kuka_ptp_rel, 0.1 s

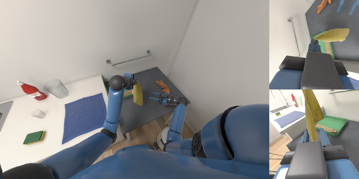R joints 34 -1 107 81 -95 -75, 481 -221 1003, 52 84 -18, 85 -52 0, 40. L joints -32 24 125 4 -100 -81, 534 -87 1153, 61 -46 -64, -62 22 -75, 2. Torso joints 693. Base. Head -10 52. Camera 104 -13 1611, 61 -11 -79, -17 -98 0

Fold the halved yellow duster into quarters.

R: PTP_REL {A1 0.73, A2 -0.04, A3 -1.78, A4 0.06, A5 -0.76, A6 -1.98}
L: PTP_REL {A1 0.17, A2 0.34, A3 0.16, A4 0.15, A5 -0.14, A6 0.19}
L: GRIP(4.6)
